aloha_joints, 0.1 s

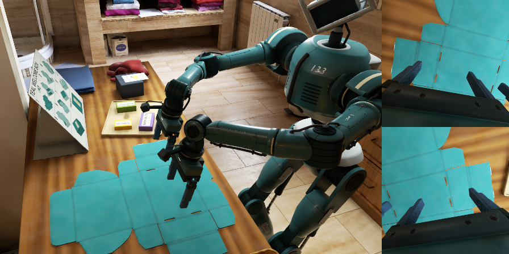R joints 79 13 -75 69 -117 89 -127, 599 -52 102, 26 -1 -96, 0 -100 1, 110. L joints 93 28 -99 75 -97 73 -132, 610 157 99, 27 0 -96, 0 -100 0, 110. Torso joints 405. Base. Camera 831 822 778, -30 -78 -55, -94 34 3
[1.620, 0.492, -1.723, 1.305, -1.701, 1.271, -2.296, 1.00, 1.383, 0.226, -1.313, 1.206, -2.040, 1.549, -2.215, 1.00, 0.405, 0.000, 0.000, 0.000]

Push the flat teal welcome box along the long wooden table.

[1.622, 0.491, -1.723, 1.307, -1.702, 1.271, -2.293, 1.00, 1.382, 0.198, -1.317, 1.158, -2.049, 1.522, -2.228, 1.00, 0.405, 0.000, 0.000, 0.000]
